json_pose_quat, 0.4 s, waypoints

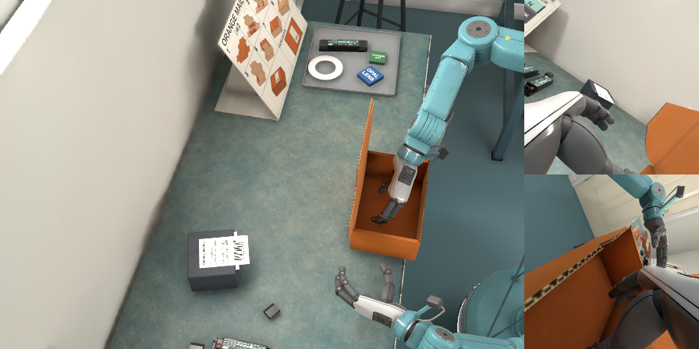R 548 24 842, 46 3 -89, -3 100 2, 76, tips 15 1 124, 21 93 126, 4 93 125. L 566 252 913, 33 -93 -17, -94 -34 0, 74, tips 15 -2 124, 21 -91 125, 4 -92 125. Base. Camera 577 889 2114, 18 -57 -80, -97 -23 -5
{"right": {"position": [0.548, 0.024, 0.842], "rotation": [0.234, -0.011, 0.972, 0.015], "gripper": 0.076, "thumb": [0.015, 0.001, 0.124], "index": [0.021, 0.093, 0.126], "middle": [0.004, 0.093, 0.125]}, "left": {"position": [0.566, 0.252, 0.913], "rotation": [0.370, 0.626, -0.441, 0.527], "gripper": 0.074, "thumb": [0.015, -0.002, 0.124], "index": [0.021, -0.091, 0.125], "middle": [0.004, -0.092, 0.125]}, "base": [0.000, 0.000, 0.000]}

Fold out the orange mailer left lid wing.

{"right": {"position": [0.527, 0.024, 0.803], "rotation": [0.175, 0.004, 0.984, 0.019]}, "left": {"rotation": [0.370, 0.626, -0.441, 0.526], "index": [0.021, -0.092, 0.125]}}
